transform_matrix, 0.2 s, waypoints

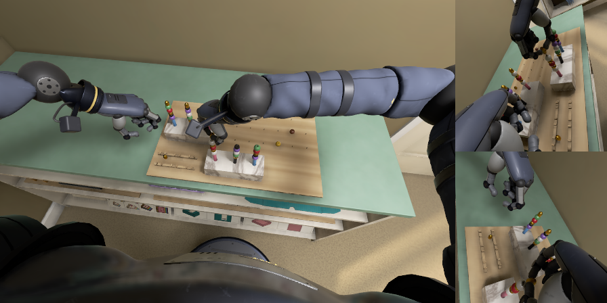R 409 93 168, -8 0 -100, 70 72 -5, 1, tips 20 34 106, 19 56 108, 7 45 62, -10 43 56, -22 42 51. L 399 279 161, -6 -4 -100, -58 81 0, 11, tips 18 -29 106, 18 -65 108, 6 -43 74, -10 -41 66, -22 -39 60. Base. Head 8 60. Camera 117 10 609, 50 7 -86, 14 -99 0
right matrix: -0.714 0.696 -0.079 0.409 0.698 0.716 0.002 0.093 0.058 -0.054 -0.997 0.168; gripper: 0.001; thumb: 0.020 0.034 0.106; index: 0.019 0.056 0.108; middle: 0.007 0.045 0.062; ring: -0.010 0.043 0.056; little: -0.022 0.042 0.051
left matrix: -0.812 -0.582 -0.055 0.399 -0.580 0.814 -0.043 0.279 0.070 -0.003 -0.998 0.161; gripper: 0.011; thumb: 0.018 -0.029 0.106; index: 0.018 -0.065 0.108; middle: 0.006 -0.043 0.074; ring: -0.010 -0.041 0.066; little: -0.022 -0.039 0.060
base: 0.000 0.000 0.000
head: 0.143 1.044

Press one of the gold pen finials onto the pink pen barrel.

right matrix: -0.716 0.696 -0.057 0.409 0.695 0.718 0.039 0.088 0.069 -0.012 -0.998 0.174; gripper: 0.000; thumb: 0.020 0.044 0.101; index: 0.021 0.047 0.103; middle: 0.007 0.044 0.063; little: -0.021 0.041 0.052
left matrix: -0.812 -0.582 -0.054 0.399 -0.580 0.813 -0.042 0.279 0.069 -0.003 -0.998 0.161; thumb: 0.018 -0.029 0.107; index: 0.017 -0.065 0.108; ring: -0.010 -0.041 0.065; little: -0.021 -0.039 0.059
